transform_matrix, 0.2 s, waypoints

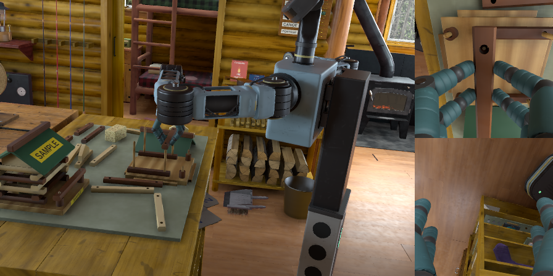R 232 -648 134, 0 0 -100, -59 81 0, 112, tips 19 -66 131, 19 66 131, -19 66 131, -19 -66 131. L 428 165 144, -1 0 -100, 94 33 -1, 16, tips 19 16 129, 19 -16 130, -19 -16 130, -19 16 130. Base. Camera -209 1324 629, 37 -87 -34, -91 -42 8
right matrix: -0.810 -0.587 -0.001 0.232 -0.587 0.810 0.002 -0.648 0.000 0.002 -1.000 0.134; gripper: 0.112; thumb: 0.019 -0.066 0.131; index: 0.019 0.066 0.131; middle: -0.019 0.066 0.131; ring: -0.019 -0.066 0.131
left matrix: -0.330 0.944 -0.008 0.428 0.944 0.330 0.002 0.165 0.004 -0.007 -1.000 0.144; gripper: 0.016; thumb: 0.019 0.016 0.129; index: 0.019 -0.016 0.130; middle: -0.019 -0.016 0.130; ring: -0.019 0.016 0.130
base: 0.000 0.000 0.000

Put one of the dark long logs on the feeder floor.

left matrix: -0.330 0.944 -0.007 0.428 0.944 0.330 0.001 0.166 0.003 -0.007 -1.000 0.114; gripper: 0.001; thumb: 0.019 0.005 0.125; index: 0.019 0.003 0.122; middle: -0.019 0.005 0.121; ring: -0.019 -0.004 0.121
